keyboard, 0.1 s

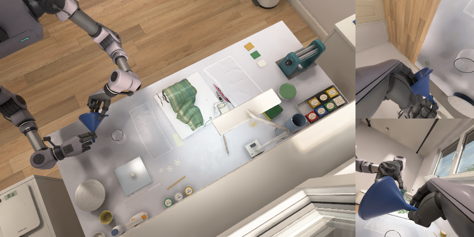R -388 1079 260, 59 67 45, 69 -71 14, 11, tips 14 32 124, 21 58 125, 5 58 125, -12 43 56, -28 40 50. L -365 1055 348, -31 37 -88, 73 -50 -47, 24, tips 15 -28 124, 22 -66 125, 5 -66 125, -11 -40 66, -27 -38 60. Base. Camera 1298, 0 95 31, 100 0 0

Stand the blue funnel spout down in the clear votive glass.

R> x11 L> x9 thumb 0 -2 0 index 0 2 0 middle 0 1 0
